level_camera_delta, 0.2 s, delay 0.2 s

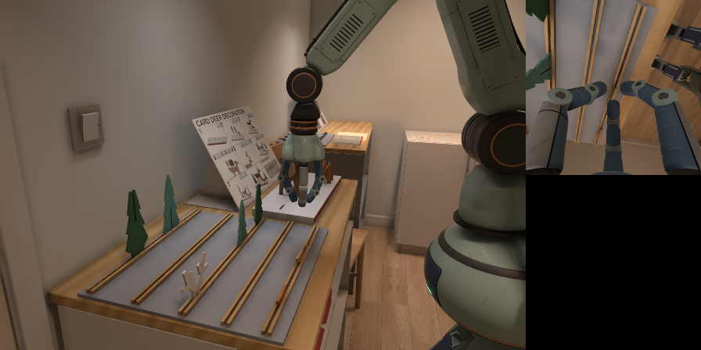R 89 292 798, 1 100 1, 84 0 -54, 20, tips 0 -18 146, 16 9 147, -15 9 146. Base. Camera 422, 0 29 96, 100 0 0

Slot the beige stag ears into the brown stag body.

R490538416499474500500t500500500i500499499m500501500 B500500500
